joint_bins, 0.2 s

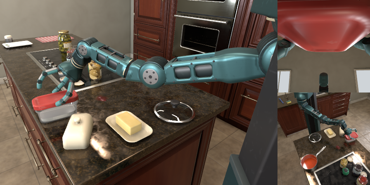R joints -73 66 42 -3 -67 -95, 210 721 111, -44 63 -64, -89 -21 40, 97, tips 0 -63 152, 55 32 152, -38 22 152. Torso joints 626. Camera -445 298 478, 88 10 -46, 12 -99 2

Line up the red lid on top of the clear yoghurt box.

132 128 122 138 134 126 147 128 125 129 131 130 129 126 130 129 128
